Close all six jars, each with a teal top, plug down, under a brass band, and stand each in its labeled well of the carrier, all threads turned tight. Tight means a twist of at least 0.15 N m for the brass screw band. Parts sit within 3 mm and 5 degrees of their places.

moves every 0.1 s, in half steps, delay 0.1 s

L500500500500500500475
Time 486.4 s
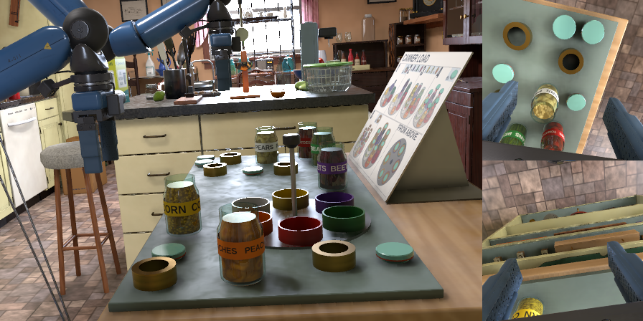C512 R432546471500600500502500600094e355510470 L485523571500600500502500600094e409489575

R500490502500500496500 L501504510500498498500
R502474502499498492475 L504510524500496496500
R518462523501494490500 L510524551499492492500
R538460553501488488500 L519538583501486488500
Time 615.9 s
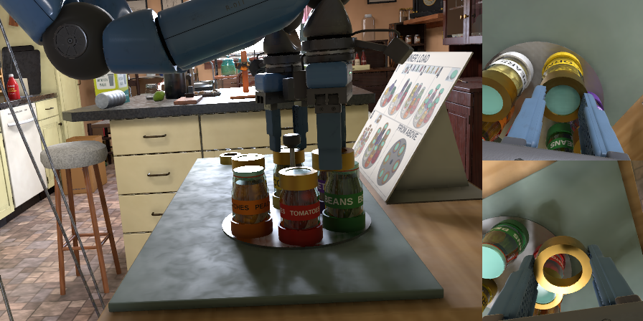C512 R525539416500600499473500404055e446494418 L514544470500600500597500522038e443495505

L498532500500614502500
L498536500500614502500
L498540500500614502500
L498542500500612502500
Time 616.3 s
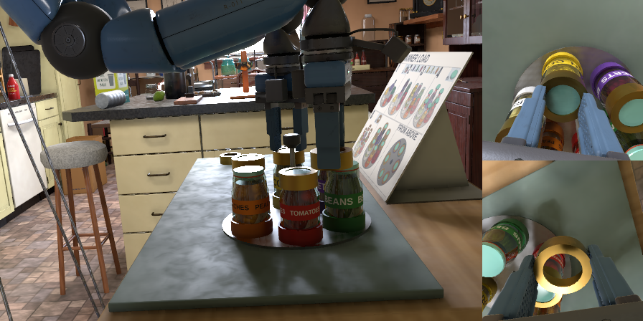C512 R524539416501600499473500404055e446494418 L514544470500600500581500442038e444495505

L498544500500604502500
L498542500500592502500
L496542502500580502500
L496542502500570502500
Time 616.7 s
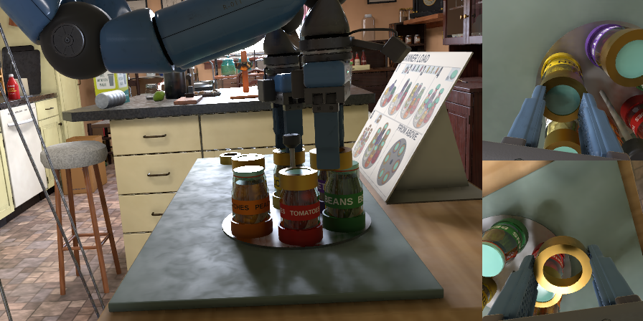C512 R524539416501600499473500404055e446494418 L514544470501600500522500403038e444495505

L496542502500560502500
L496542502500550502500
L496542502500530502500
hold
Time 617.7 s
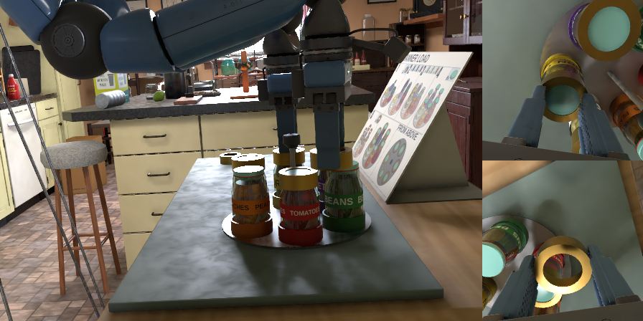C512 R524539416501600499473500404055e446494418 L514544470501600500482500402038e444495505

hold
hold
hold
L496522504
L496502504
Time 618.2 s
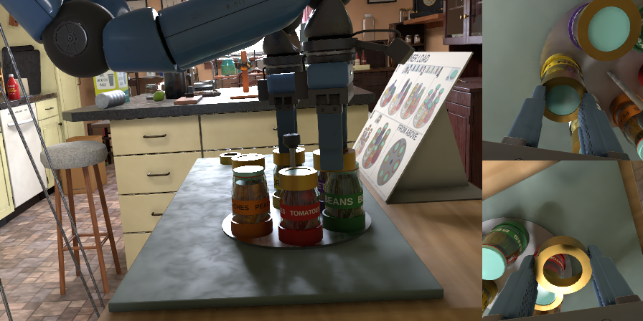C512 R525540416501600499473500404055e447494418 L514544470501600500482500402038e444495505

R507502509500498500500 L498484504500496502500
R508500525500494500500 L497470508500484500537
R511498551500490500500 L487472537500454500500
R515496573500486500500 L477488573500424500500
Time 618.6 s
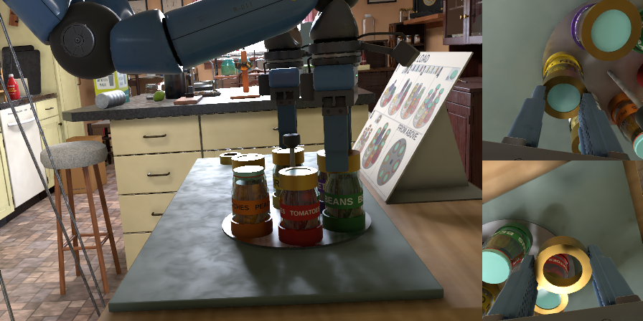C512 R527541418500600500474500403055e448493419 L514541471500600500488500401038e443496505

R520498582500484498500 L473506595500404500500
R521500578500484498500 L472518605500394500500
R517502557500488500500 L472520605500390500500
R511502533 L472520605502388502500
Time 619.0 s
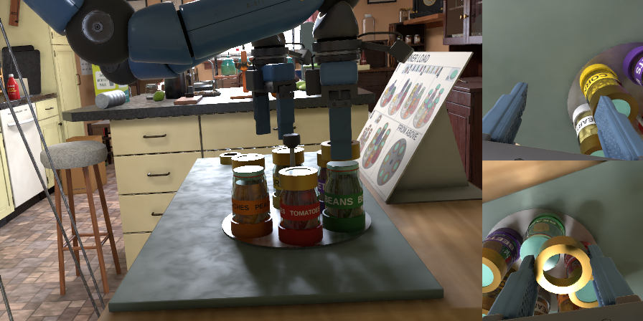C512 R531540435501600499486499401055e452490426 L509541490500600499553499415075e435502515

R503500514502498500500 L470520605502388502500
L470518603502390500500
L470518603502390500500
L470518607500390502500
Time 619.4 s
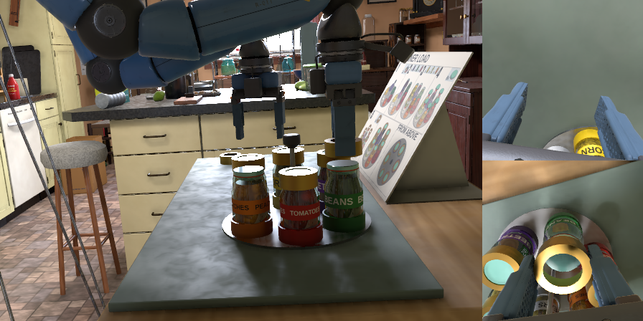C512 R533540439500600500488500401055e453488428 L503545513500600500599500484075e425506523

L470520607500390502500
L472520607502390500500
L472520605502390500500
L472518605502390502500
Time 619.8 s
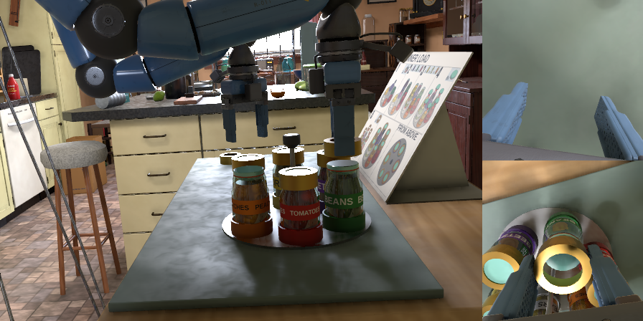C512 R532540439500600500488500401055e453488428 L496549537500600499577501564075e418508529

L470518605502390502500
L472518605502392500500
L473518599502398500500
L476516589502410500500
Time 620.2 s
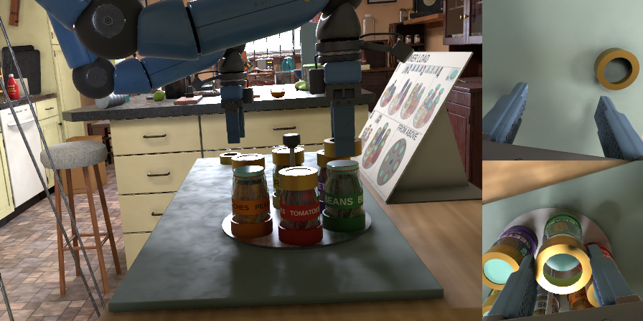C512 R532540439500600500488500401055e453488428 L489554560500600499504501600075e416508533

L484510564502434502500
L489506537502460502500
L496502516502482500500
hold
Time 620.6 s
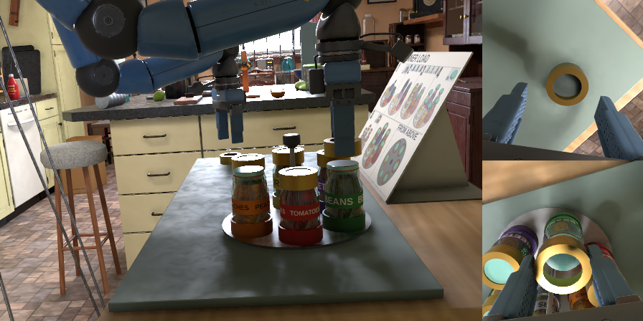C512 R532540439500600500488500401055e453488428 L485556575499600500453500589075e417508536

L500498500500500500500
hold
hold
hold
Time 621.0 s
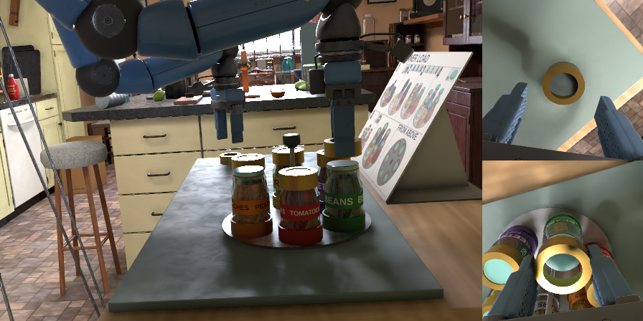C512 R532540439500600500488500401055e453488428 L485556575499600500451500587075e417508537

R498498500
R494498501
R494498501
R496498500
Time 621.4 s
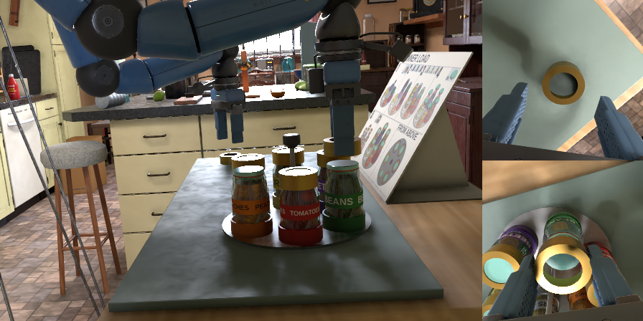C512 R532540439501600500488500401055e453489428 L485556576499600500452500587075e417508537

L500500500
hold
hold
R502510500 L500512500
R502518500 L498528500500500498500
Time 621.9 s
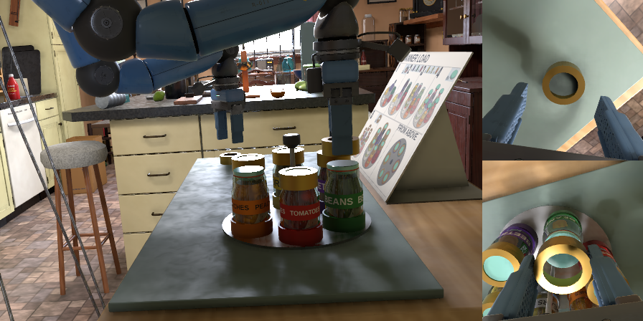C512 R532540439500600500488500401055e453489428 L485556576499600500452500588075e417508537

R502526498 L498542500
R502528498 L498548502
R500526500 L500544502
R500522500500504500500 L500532500500500500470
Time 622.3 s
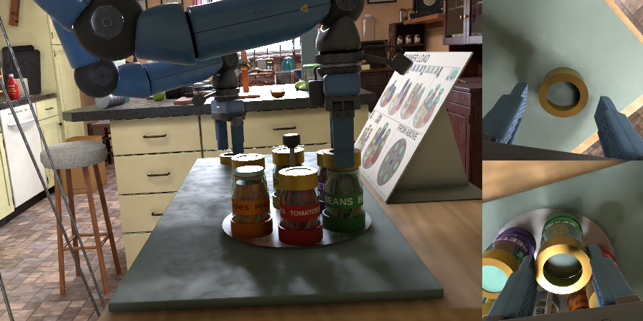C512 R532545439500600500488500401055e453489427 L485565576500600500452500588075e416508536

R500512500500528500500 L500518500
R498508500500556500500 L500508500
R498508500500580502500
R498508500500598502500
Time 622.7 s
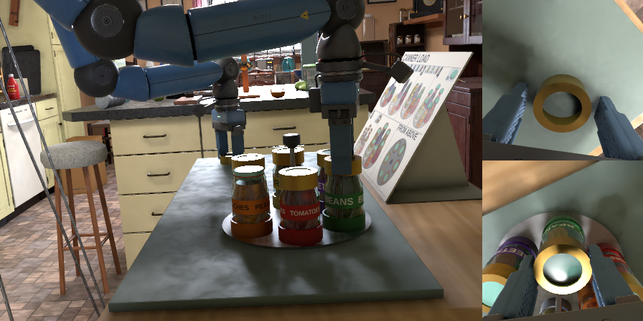C512 R532547439501600500468500405055e453488427 L485570576500600500452500588068e416508536

R498508498500606502500
R498508500500606500500
R498508500500608500500
R498508500500608502500
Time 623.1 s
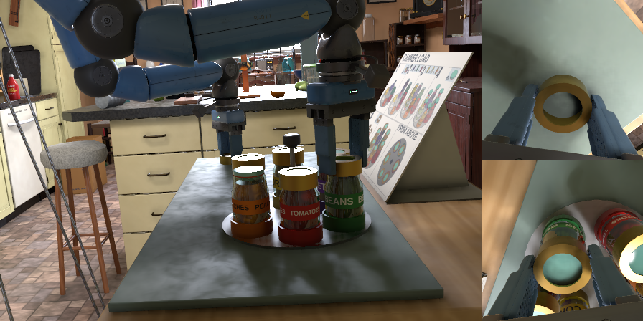C512 R532547439501600500411500454055e453488427 L485570576500600500452500588055e416508536

R498508498500606502500
R498508500500606500500
R498508500500608500500
R498508500500608500500
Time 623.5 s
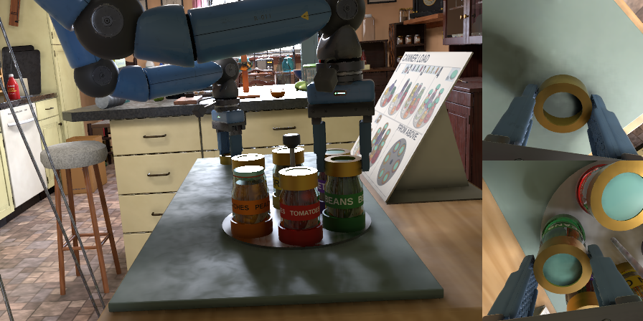C512 R532547439500600500405500532055e453488428 L485570576500600500452500588055e416508536

R498508500500606500500
R498508500500606500500
R498508500500608500500
R498508500500608500500
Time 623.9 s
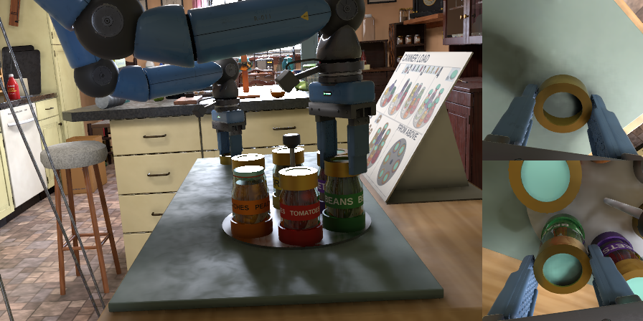C512 R532547439500600500458501591055e453488428 L485570576500600500452500588055e416508536

R498508500500606500500
R498508500500606500500
R498508500500608500500
R498508500500608500500
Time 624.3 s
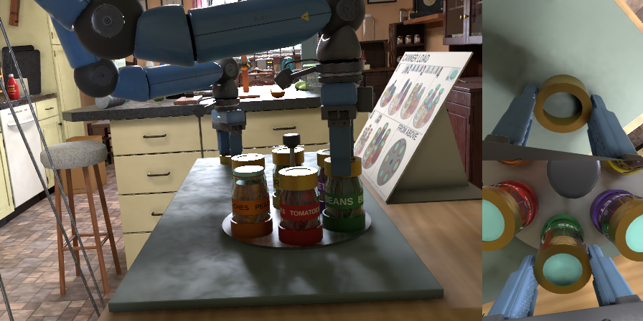C512 R532548439500600500536500593055e453488428 L485570576500600500452500588055e416508536

R498508500500608500500
R498508500500606500500
R498508500500606500500
R498508500500608500500
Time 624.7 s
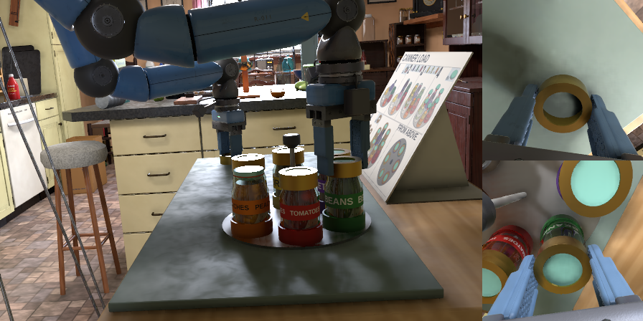C512 R532548439500600500592500538055e453488428 L485570576500600500452500588055e416508536

R498508500500608500500
R498506500500606500500
R498506500500606500500
R498504500500606500513
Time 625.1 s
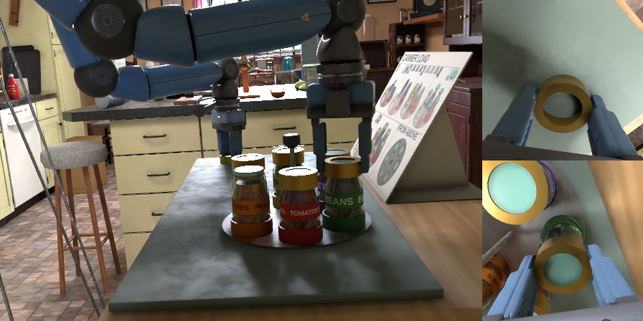C512 R532548439500600500592500460055e453488428 L485570576500600500452500588055e416508536

R498504500500592500500
R500504500500572500500
R500502500500542500500
R500500500
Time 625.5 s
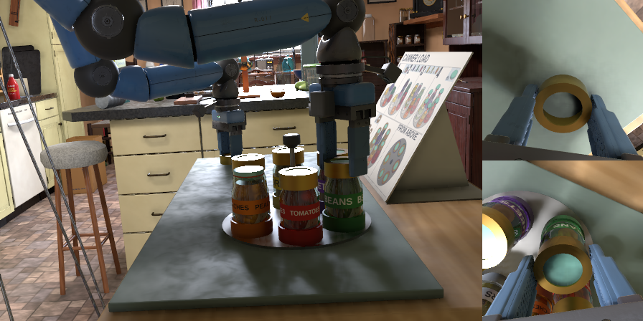C512 R532548439500600500546500411065e453488428 L485570576500600500452500588055e416508536

hold
hold
hold
hold
R500490500500470500500 L500484498500494500500
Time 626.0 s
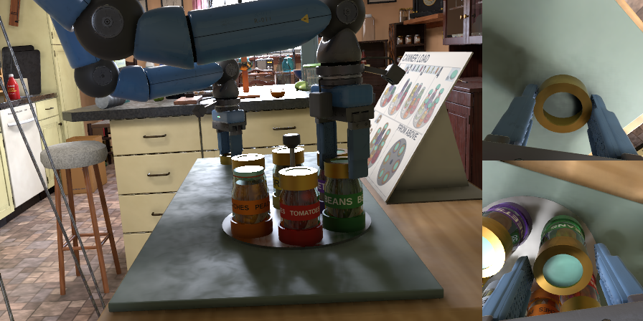C512 R532548439500600500540500408068e453488427 L485570576500600500452500588055e416508536

R500480500500438500500 L501466490500486500500
R498472498500414500500 L504458455500464500500
R498472498500398500470 L506460419500440500500
R498482498500392500500 L506462393500426500500
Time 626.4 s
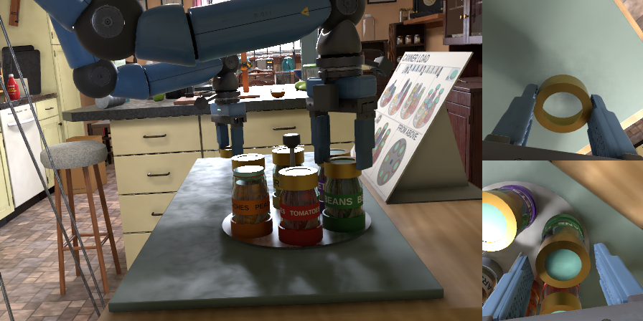C512 R532545439500600500573500432068e453489427 L486564572500600500440500580055e415508535

R500494500500392500500 L509464383500420500500
R500500500500392502500 L509464379498416500500
R500500500500394502500 L509464381498416500500
R500500500500394500500 L509466381498416500500
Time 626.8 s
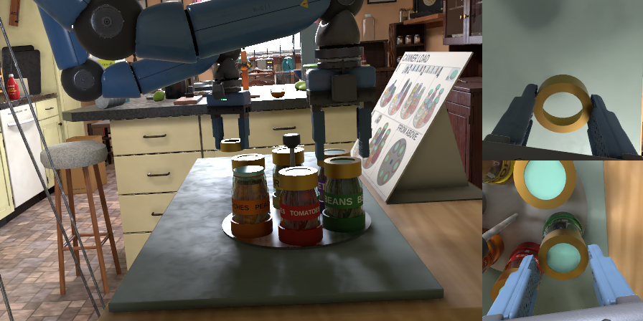C512 R532542439500600500600500508048e453488428 L488555547500600501405500532055e410509529

R500500500500394500500 L511466380498416500500
R500500500500394500500 L511464378498414498500
R500500500500394500500 L509464379498414498500
R500500500500392500500 L509464383496420498500
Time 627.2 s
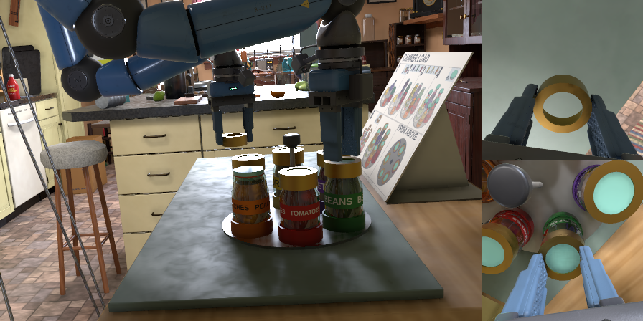C512 R532543439500600500563500577038e453488428 L490548521500600501405501469055e412509526

R500498500500390500500 L512466390495424494500
R500498500500388500500 L510474413495438494500
R498500500500388500500 L506484441496460496500
R498500500500388500500 L503492470496478498500
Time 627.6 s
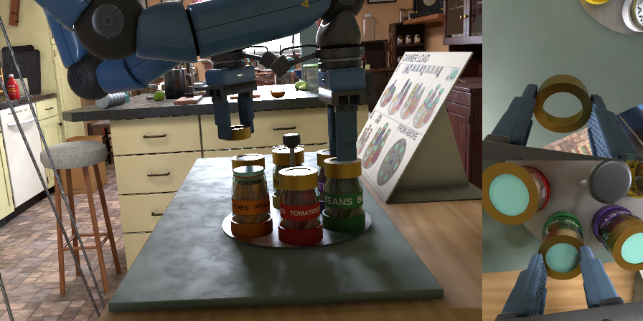C512 R532542439500600500485500599038e453488428 L492541498503600500436502423055e417508521

R498500500500388502500 L501496490498492498500
R500500500500388502500
R500498500500388500500
R500500500500388500500
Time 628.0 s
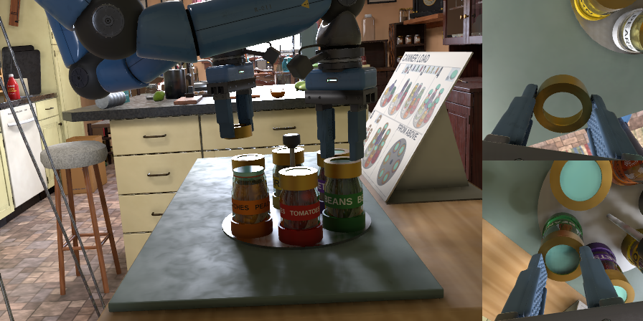C512 R532543439499600500415500553038e453488428 L492540494505600498444501417055e418508520

R500504500500388500500
R500504500500398500500
R498504500500416500500
R500506502500462500500
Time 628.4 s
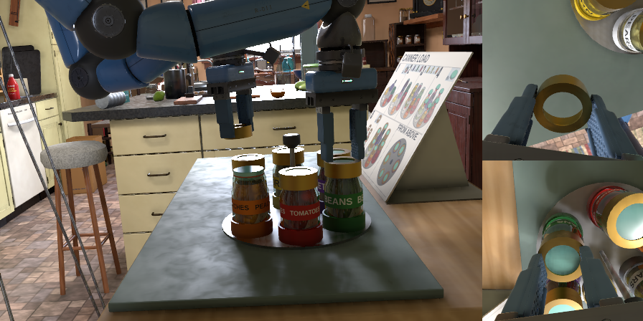C512 R532543439500600500403499474038e453488428 L492540494505600498444501417055e418508520

R500510500500522500500
R498512500500570500500
R498512500500600500500
R500512500500612500500
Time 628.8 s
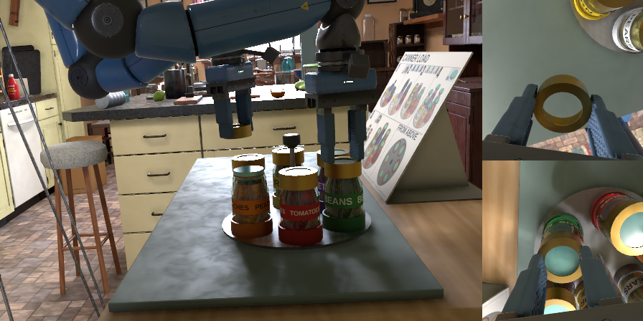C512 R532544439500600500402500481038e453488428 L492540494505600498444501417055e418508520

R500512500500614500500
R500512500500612500500
R500514500500614500500
R500514498500614500500
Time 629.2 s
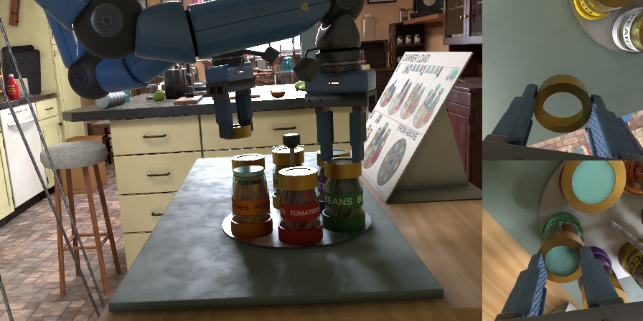C512 R532544439500600500420500559038e453488428 L492540494505600498444501417055e418508520

R500514498500614500500
R500514498500614500500
R500514498500614500500
R500514498500614500500
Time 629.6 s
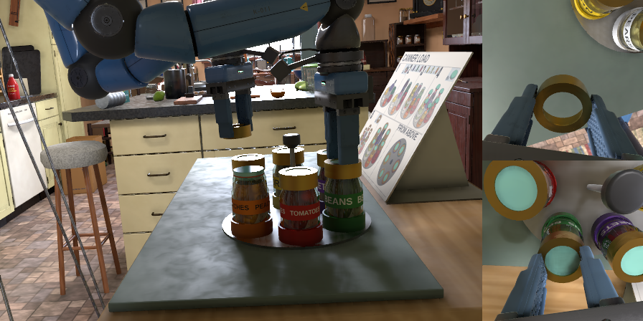C512 R532544439500600500492500600038e453488428 L492540494505600498444501417055e418508520

R500516498500614502500
R500522498500614502500
R498526498500612500500
R498532498500614500500
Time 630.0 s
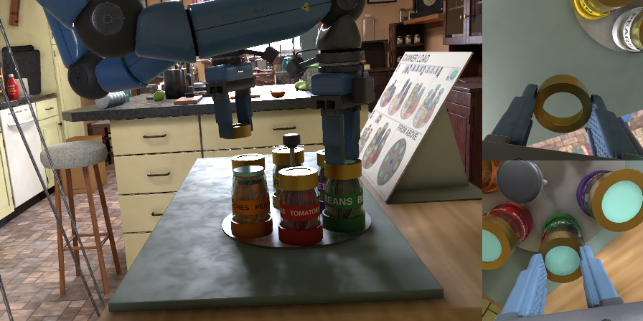C512 R532544439500600500569500572038e454488428 L492539494505600498444501417055e418508520

R500536498500614502500
R498540496500614502500
R498544496500614500500
R498546496500606502500
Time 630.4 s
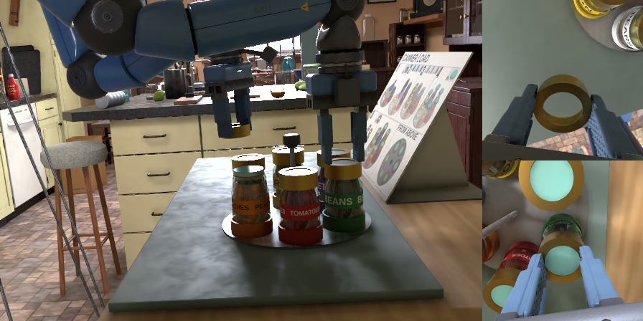C512 R532544439500600500600500496038e454487428 L491539494505600498444502417055e418508520

R498544496500596502500
R498544496500584502500
R496544498500574502500
R496544498500564502500
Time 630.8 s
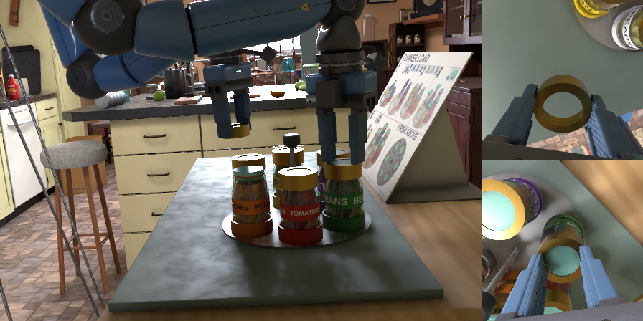C512 R533544439500600500573500432038e454487428 L491539494505600498444502417055e418508520

R496544498500554502500
R496544496498538502500
hold
R496544498500506502500
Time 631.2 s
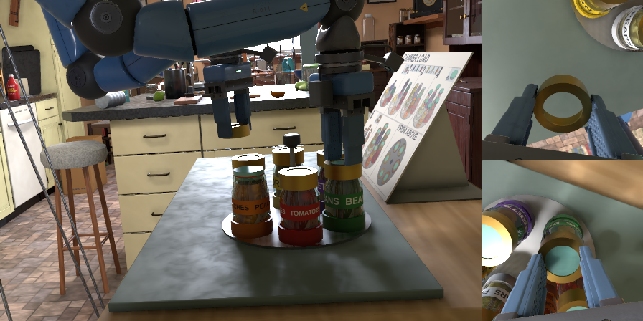C512 R532544439501600500543499410038e454488428 L491539494505600498444502417055e418508520

hold
hold
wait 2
L512504499
L516506498
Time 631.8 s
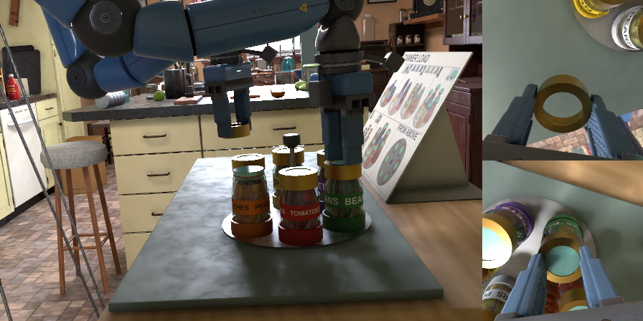C512 R532544439501600500541500409038e454488428 L491539494505600498444502417055e418508520

hold
hold
hold
R496522498
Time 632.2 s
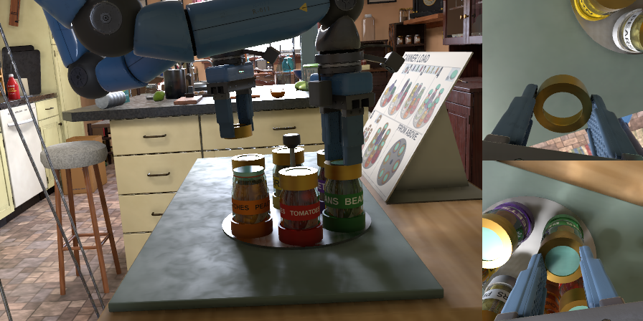C512 R532544439501600500541500409038e454488428 L492540494505600498444502417055e419507520

R496502498
R500484498500498502500
R493468491500490502540
R471462465498470502540
